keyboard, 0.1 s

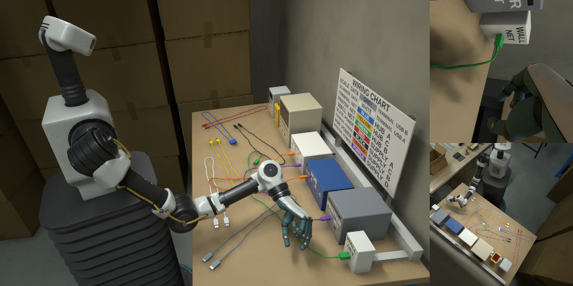R 161 739 573, -26 70 -67, 93 -1 -37, 15, tips 15 25 125, 16 68 125, 6 43 74, -10 40 66, -21 39 59. Base. Camera 1658, -6 53 84, 99 10 0

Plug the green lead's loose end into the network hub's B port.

> a5 f1 w1 e5 x1
